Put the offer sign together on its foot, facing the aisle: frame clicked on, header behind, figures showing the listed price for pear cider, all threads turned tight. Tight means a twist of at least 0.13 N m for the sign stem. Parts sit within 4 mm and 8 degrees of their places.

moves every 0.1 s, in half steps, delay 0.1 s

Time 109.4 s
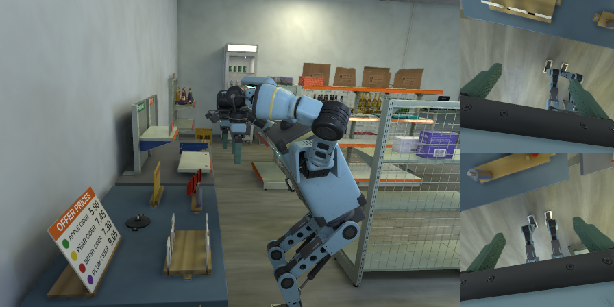C515 R495590601501600500494500600110e509549676 L508575499499600500493500600110e577534468

hold
R500496500e496504499 L500496500
R500486500e488512498 L500486500e503486503
R500474500e487508494 L502474501e505474504
R502462501e488498493 L503462500e505464504
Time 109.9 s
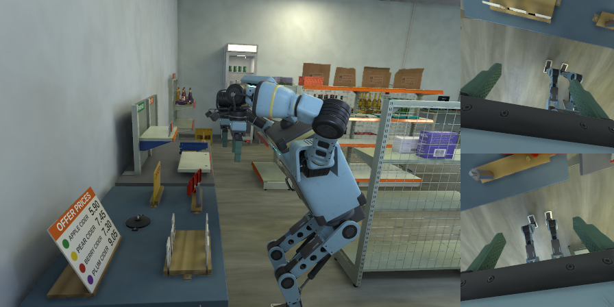C515 R495587601501600500494500600110e508550676 L508572499499600500493500600110e578533469

R503452500500500503500e492488491 L503452500499500502500e506456505
R501450498e495482491 L500450500e505454507
R500456500e498478493 L500456500e503456505
R500460500e501474496 L500460500502500501500e505456504
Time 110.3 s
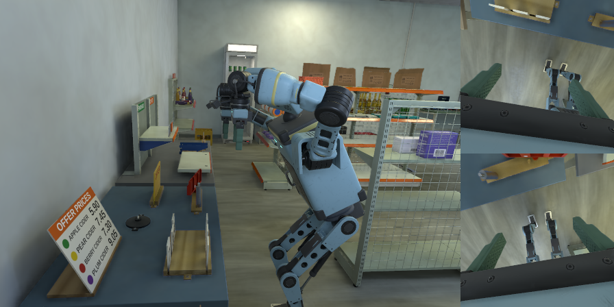C515 R496576601499600500494500600110e506548674 L509561499498600500493500600110e579523470

R500460500e503470497 L500460500e507456504
R500458500e504468495 L503458500e506454505
R503456500e507468495 L503456500e506452505
R503458500e507466495 L500456500e506452505
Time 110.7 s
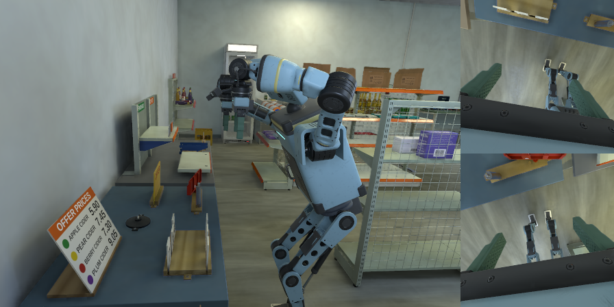C515 R496567601499600500494500600110e507541673 L509552499498600501493499600110e580513471

R500458500499500502500e508464496 L500458500499500502500e506452505
R500458500e511464496 L500460500e506452505
R502460501e512464495 L502460501e506450508
R500460500e515464494 L502460501e506450508
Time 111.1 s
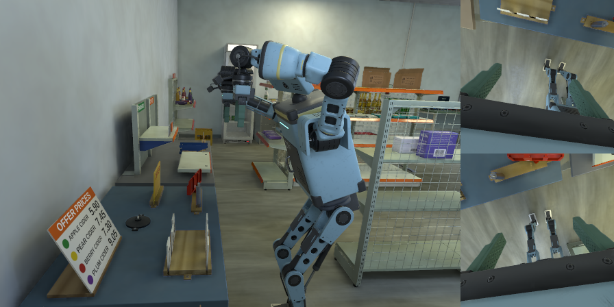C515 R496557601499600499494501600110e509533672 L509542499497600500493500600110e581503472

R500462500e518464494 L500462500e506452508
R500466500e519466492 L498464499e504452511
R497474500501500498500e521472494 L496474499501500498500e501456511
R496486499e521480494 L494486501500500497500e497462510
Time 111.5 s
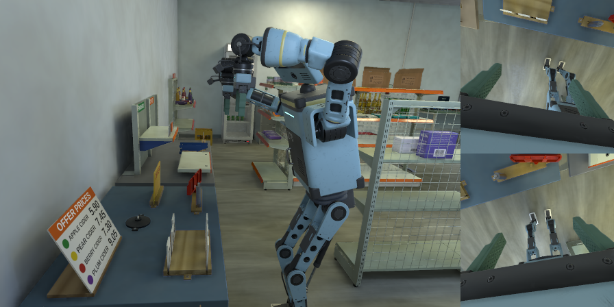C515 R496549601499600499494501600110e513525671 L509534499497600500493500600110e582491474

R494502501500500497500e511498493 L493500499500500497500e492482506
R494508501 L493506499
L498508499
hold
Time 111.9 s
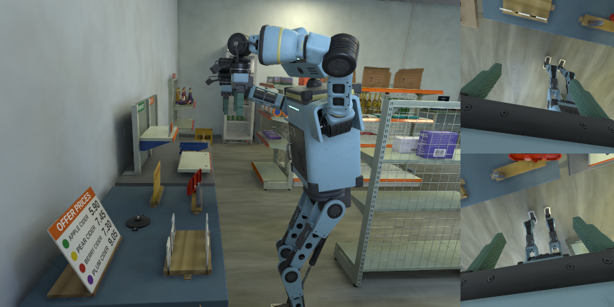C515 R495550601501600499494501600110e515524670 L508535499500600500493500600110e581487476

hold
L503496500500500500500
B502502500
L499498502 B507506501
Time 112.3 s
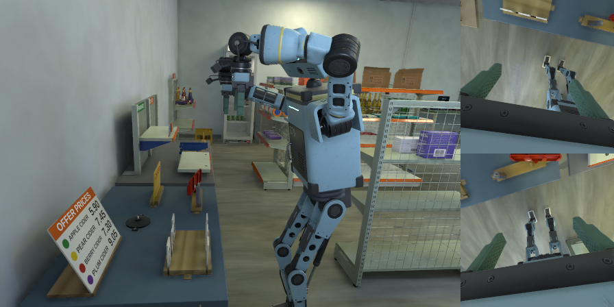C515 R495549601501600499494501600110e515524670 L508534499499600500493500600110e581487476

B513511501
B518517502
R498500496501500498500 B524522502
B529526503
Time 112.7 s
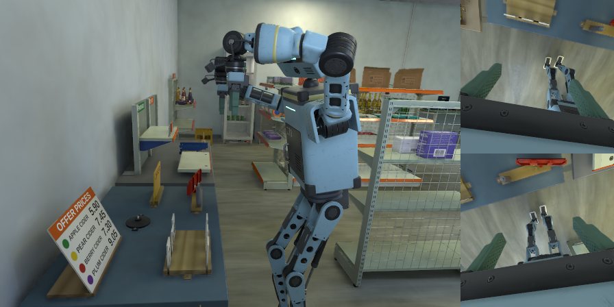C515 R490549595501600499493501600110e510524665 L503534493499600500492500600110e577487471

B533529503
B535532503
B538534504
B539535504
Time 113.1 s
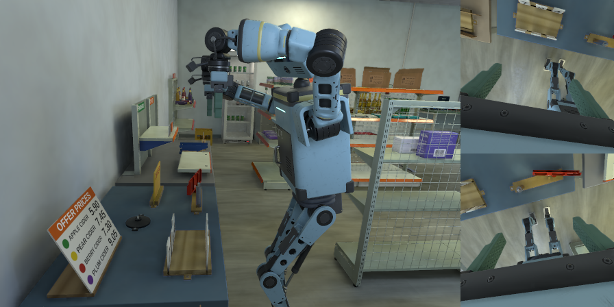C515 R476549580501600500492500600110e496524650 L489534477499600500491500600110e565487457

B540536504
B539535504
B538534504
B536532503
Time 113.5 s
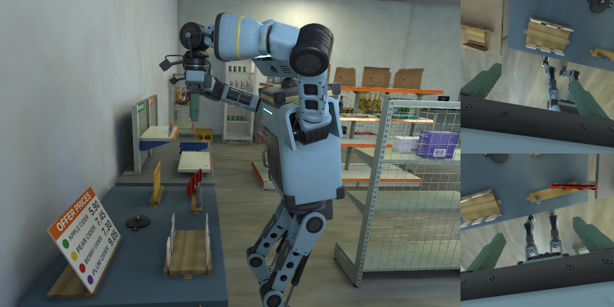C515 R459549561501600500491500600110e479524632 L474534458499600500490500599110e550487439

B532529503
B528526503
B524522502
B520517501
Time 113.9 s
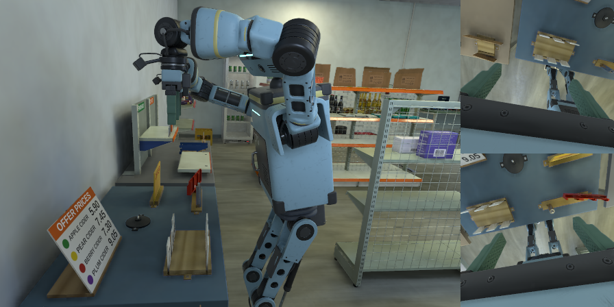C515 R446549546501600500490500599110e465524616 L462534444499600500489499599110e538487425

B514512501
B508507501
hold
hold
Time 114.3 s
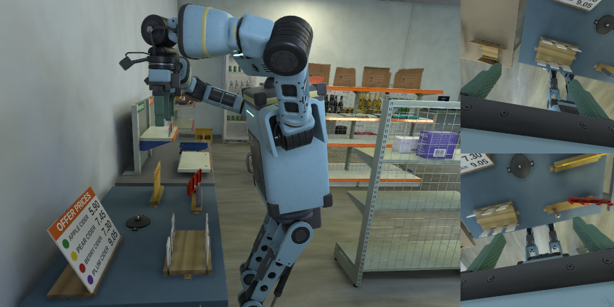C515 R441549540501600500490500599110e459524609 L457534438499600501489499599110e532487418

hold
hold
hold
hold
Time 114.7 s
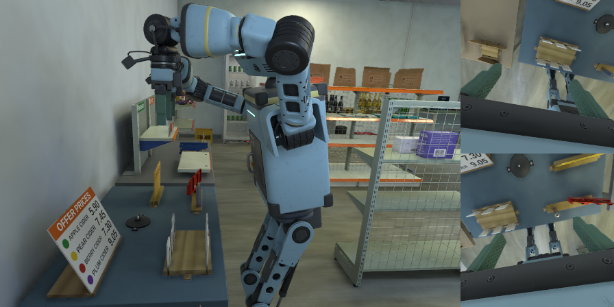C515 R442549541501600500490500599110e459524610 L458534439499600500489500599110e532487418

hold
hold
L500500500
L501500496
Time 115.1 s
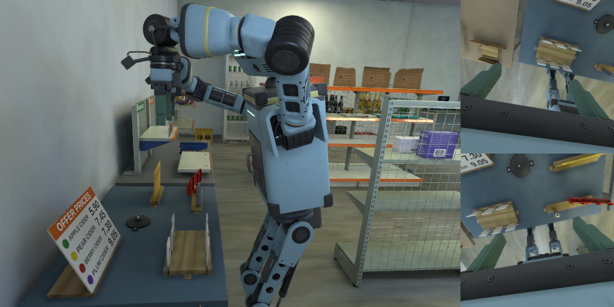C515 R442549541501600500490500599110e459524610 L458533439499600500489500599110e532487418

L505500488500498500500
L510500482500496503500
L514500473500494503500
L519500464503494503500
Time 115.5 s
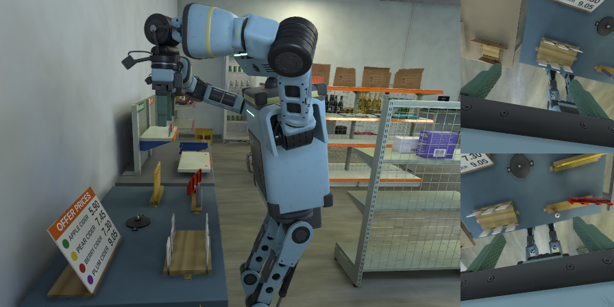C515 R442549541501600500490500599110e459524610 L460534436498600500487499599110e534488417

L521500458502494504500e534512481
L525504453502492504500e538514479
L529508452505492504500e540522473
L533512447505492504500e545528470
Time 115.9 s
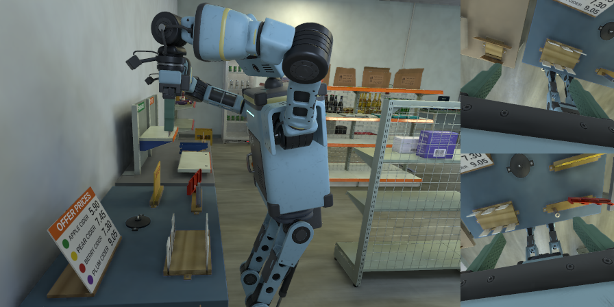C515 R442549541501600500490500599110e459524609 L465534426495600502481497598110e541491412

L534520445505490504500e545536467
L535526451507492504500e545544467
L535534454509494505500e544552466
L533540460509496505500e541558466
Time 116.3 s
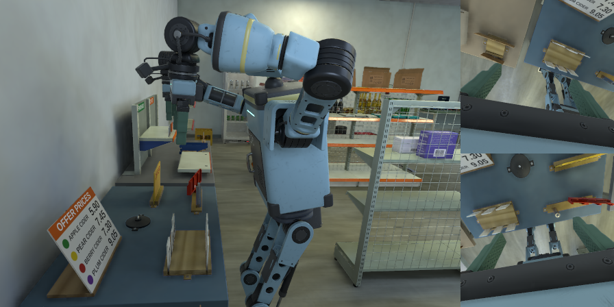C515 R442549540501600500490500599110e459524610 L473539415491599507476491597110e551499405

L530544470510498503500
L523552478512500502500
L516558487512504505500
L507560501512508505500
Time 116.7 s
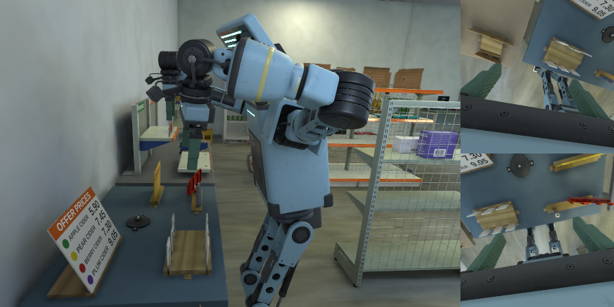C515 R442549541501600500490500599110e459524610 L479550409488598516475482595110e559514398

R500500500 L500562513510514503500e499578479
L492562522510518503500e488576483
L485562534509524505500e475576487
L480562540503532505500e466570491
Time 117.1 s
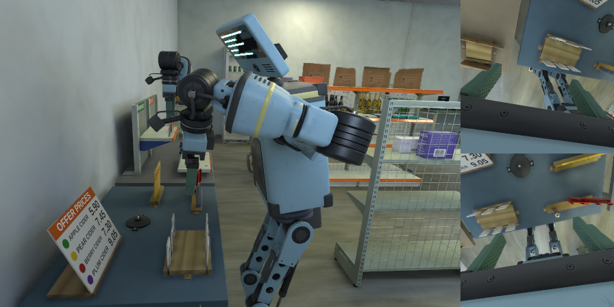C515 R442549541501600500490500599110e459524610 L478564412487596526488473595110e559531393

Re498500499 L475560547501540506500e460566495
L471560551499546507500e452560499
L469556557498554509500e446552502
L472550552494554508500e449538505
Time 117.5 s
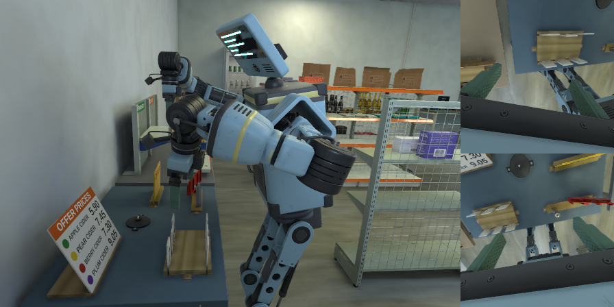C515 R442549541501600500490500599110e459524610 L472577423491595529520473594110e551546391

L475544549491552508500e447528508
L478542549491552508500e448522509
L478534546491554508500e450514511
L479530545489554507500e453508510
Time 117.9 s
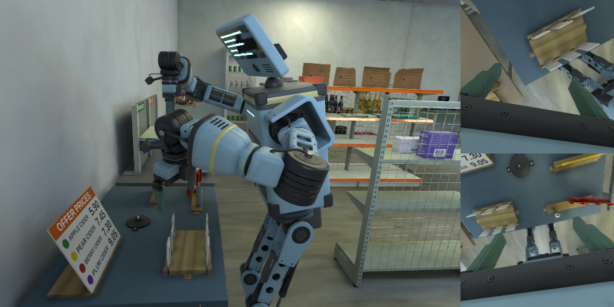C515 R442549541501600500490500599110e459524610 L466587434497597525558481580110e539553393

L481526542488550505500e450504513
L484522539488546505500e456502513
L485520537488546505500e459498513
L486516533488542505500e461494512
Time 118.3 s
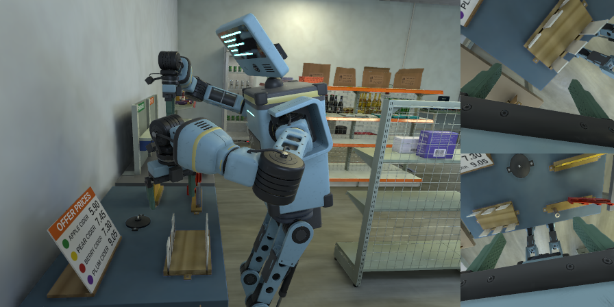C515 R442549541501600500490500599110e459524610 L462592443501599516584491553110e528554395

L487512528489538504500e463492514
L489510522489534504500e470492511
L490508518489530504500e477490509
L493506515492526504500e480490509
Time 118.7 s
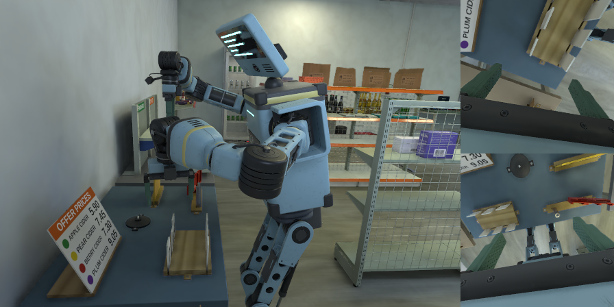C515 R442549541501600500490500599110e459524610 L459595449501600507596497527110e520553398

L494504513493522502500e481492508
L497504510494518501500e484494507
L496502507494514501500e488494505
L497500503
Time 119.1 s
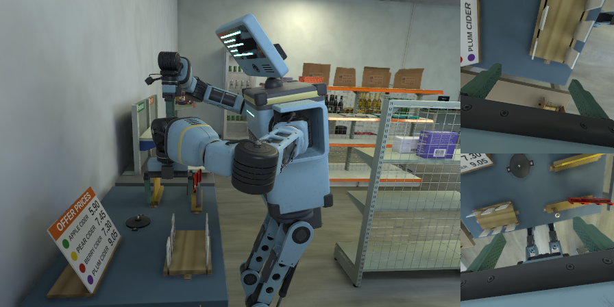C515 R442549541501600500490500599110e459524610 L457596451500600501599500511110e516551400

L499502502500502500500
hold
L500500500500500500500
hold
R500500500500500500460
R503508503500498500460e502498507
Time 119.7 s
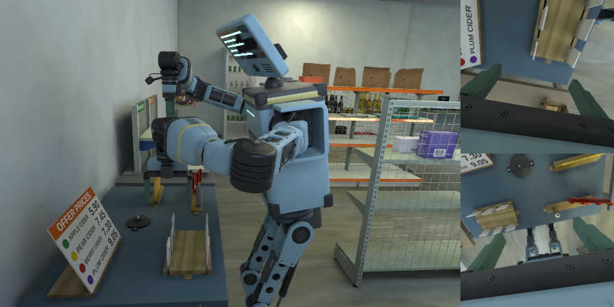C515 R442549541501600500490500599110e459524610 L457596452500600500600500509110e515551400

R508522506500496500460e505494519
R517546514500492500460e509492536
R528572523500486500473e512494551
R533586529500484500500e510506554
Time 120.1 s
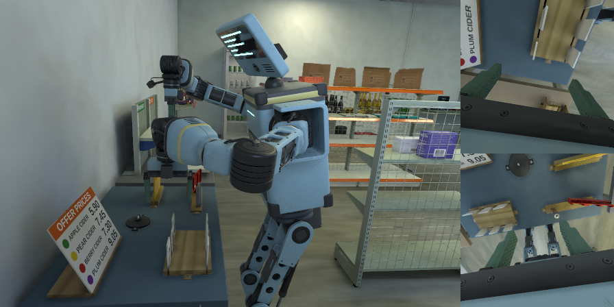C515 R444554542501600500486500599062e460523614 L457596452500600500600500509110e515550400

R536596532500482500500e503532549
R536596532500482500500e503548544
R536594529500482500500e505550541
R536596529500482500500e505550538
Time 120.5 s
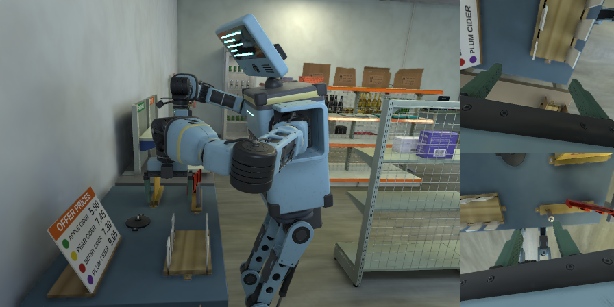C515 R451575549500600500473500596050e461528625 L457596452500600500600500509110e515550400

R537600530500482500500
R537596530500482500500
R536594532500482500500e512562533
R534594531500484500500
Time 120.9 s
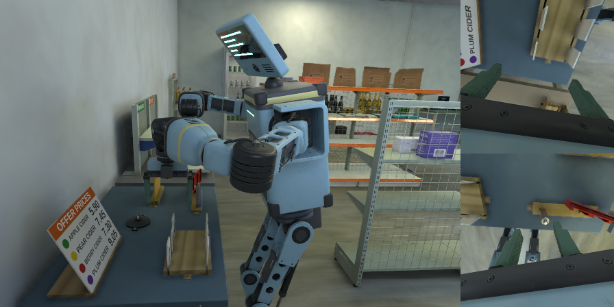C515 R460596556500600500460500592050e462540633 L457596452500600500600500509110e515550400

R534590528500484500500
R528572523500486500500
R519548515500490500500
R509526508
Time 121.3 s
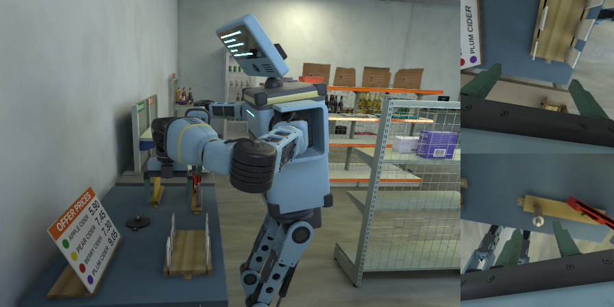C515 R467615562500600500449500586050e465552639 L457596452500600500600500509110e515551400

hold
hold
R500502500500500500492
R502514501
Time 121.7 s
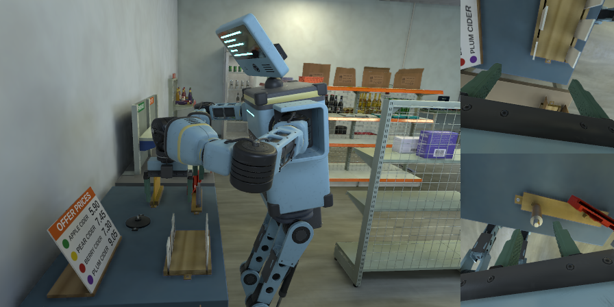C515 R468619563500600500447500585050e466554640 L457596452500600500600500509110e515550400

R503530500
R503554500
R501574498502500501500
R501576498
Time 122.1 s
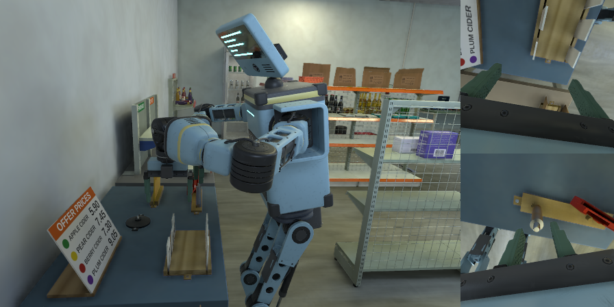C515 R469626563500600500447500585042e466558639 L457596452500600500600500509110e515550400

R500564500
R500542500
R500520500
R500506500
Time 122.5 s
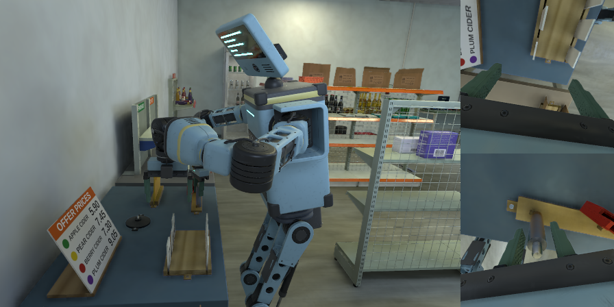C515 R469640563500600501447499585042e467565638 L457596452500600500600500509110e515551400

hold
hold
R500500500500500500460
R500500500500500500460
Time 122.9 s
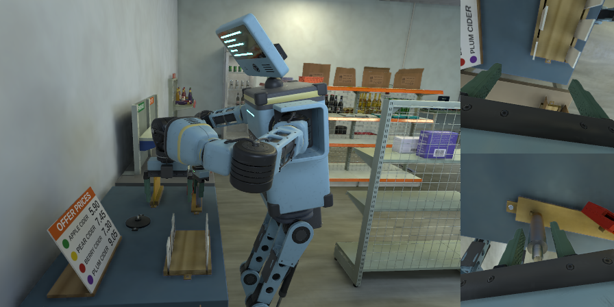C515 R469640563500600501447499585042e467566638 L457596452500600500600500509110e515550400

R500500500500500500466
hold
hold
R499492502
R499480502
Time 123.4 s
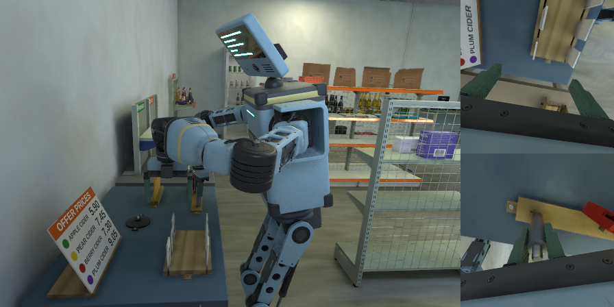C515 R469640563500600500447500585024e467566638 L457596452500600500600500509110e515551400

R498452499
R492430494
R462442474e481462479
R430470453e471476453
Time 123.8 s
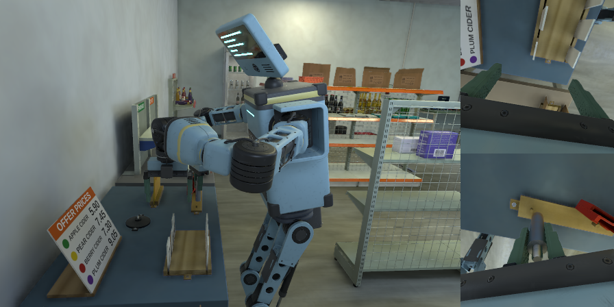C515 R468631563500600500447499585024e466561638 L457596452500600500600500509110e515550400

R412490440e470490439
R406498438
R407500439
R409502441
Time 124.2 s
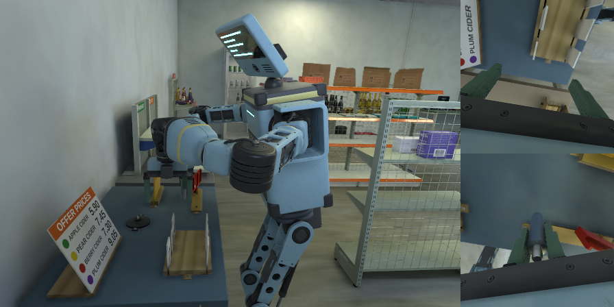C515 R450627551500600501447500585024e460558625 L457596452500600500600500509110e515551400

R409504441
R407506439
R412508440
R415510443
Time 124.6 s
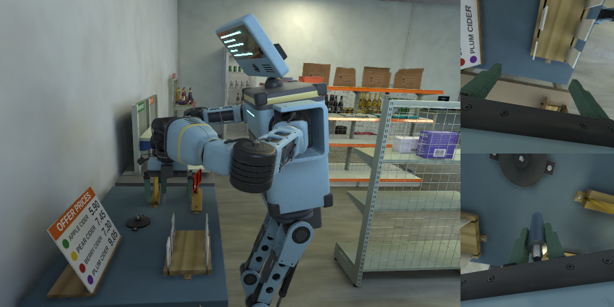C515 R430628537500600501447500585024e457559608 L457596452500600500600500509110e515551400

R423514449
R433518458
R453516472
R474510484
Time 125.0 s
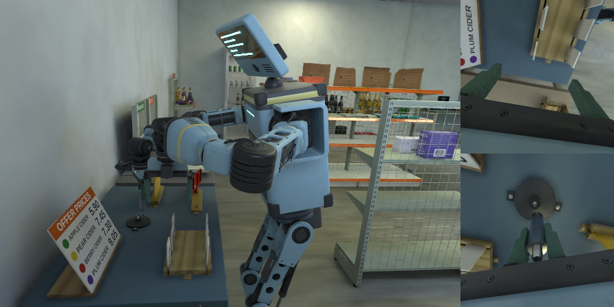C515 R413631525500600500447500585024e458561586 L457596452500600500600500509110e515551400

R488504493
R496500499500500500500
R499500502
hold
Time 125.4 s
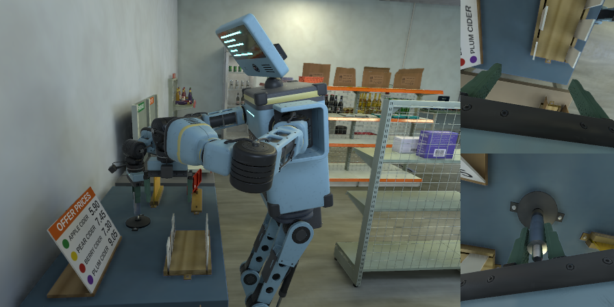C515 R410632523500600500447500585024e460562580 L457596452500600500600500509110e515551400

hold
R502500501
R503502503
R503506503
R502508501
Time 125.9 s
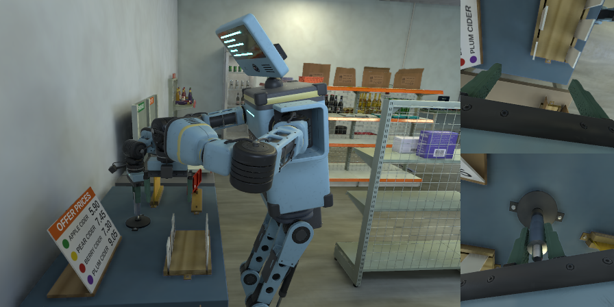C515 R410633523500600500447500585024e459562580 L457596452500600500600500509110e515551400

R500512500
R500514500
R500514500
R500516500
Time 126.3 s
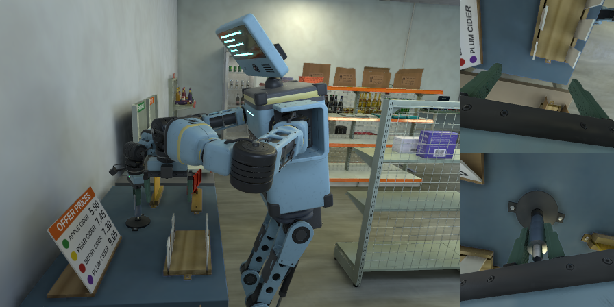C515 R410635523500600500447500585024e460563580 L457596452500600500600500509110e515551400

R500512500
hold
hold
hold
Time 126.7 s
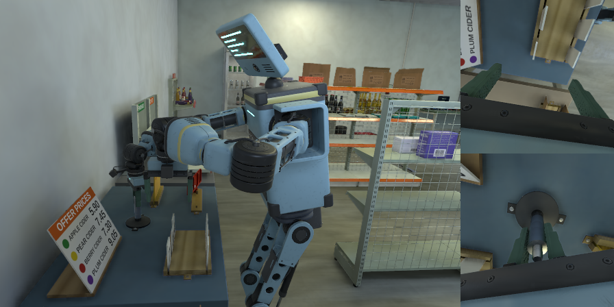C515 R410637523500600500447500585024e460564579 L457596452500600500600500509110e515551400

R500506500500544500500
R500506500500588500500
R500506500500604500500
R500506500500606500500
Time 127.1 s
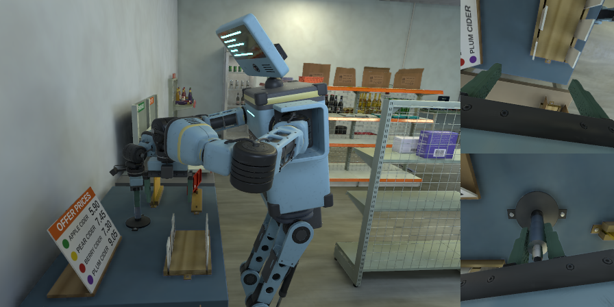C515 R410637523500600500477500597024e460564579 L457596452500600500600500509110e515551400

R500506500500606500500
R500506500500606500500
R500504500500604500500
R500504500500606500500
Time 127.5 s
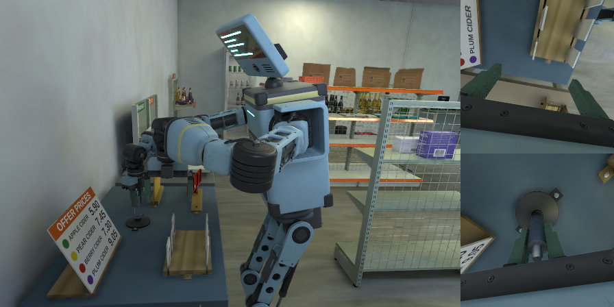C515 R410637523500600500555500584024e461565579 L457596452500600500600500509110e515551400

R500504500502606501500
R500504500500606503500
R498504499499608502500
R498504499500608500500
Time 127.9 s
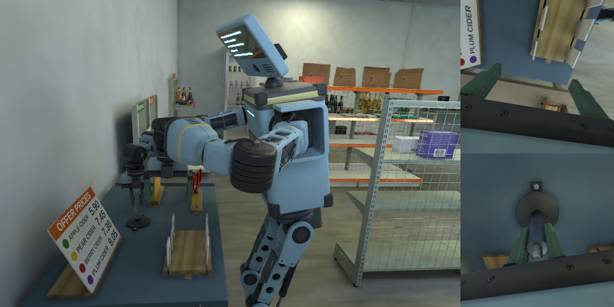C515 R410637524501600500598499520024e460565579 L457596452500600500600500509110e515551400

R498504499502606501500
R498504499502606501500
R498504499502608501500
R497504500502606501500
